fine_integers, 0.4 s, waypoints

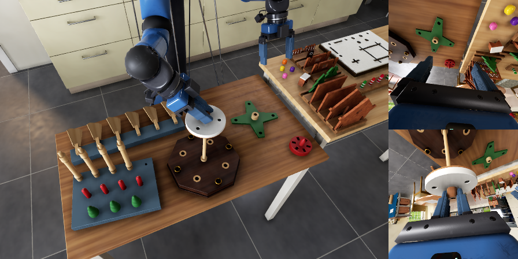R 460 -406 987, 53 41 -74, -62 79 0, 21. L 447 0 939, 36 -19 -92, 47 88 0, 94. Base. Camera 742 -764 1512, -41 45 -79, 74 67 -1
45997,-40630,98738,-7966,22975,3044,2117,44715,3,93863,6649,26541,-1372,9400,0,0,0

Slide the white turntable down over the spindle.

46140,-40649,97929,-7965,22973,3045,0,44775,-9,93901,6649,26540,-1373,9400,10,14,3
